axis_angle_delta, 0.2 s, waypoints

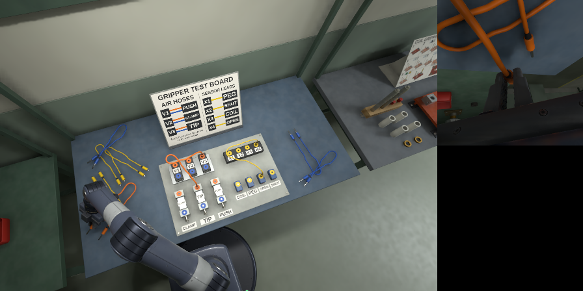R 429 417 63, -36 47 -81, -80 -61 0, 12. Base. Camera 210 -50 1086, 35 -16 -92, -34 -94 3

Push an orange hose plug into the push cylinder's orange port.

position: -0.5 -1.0 5.3; rotation: -0.35 -0.33 0.87 8.2; gripper: 0.0
base: 0.0 0.0 0.0
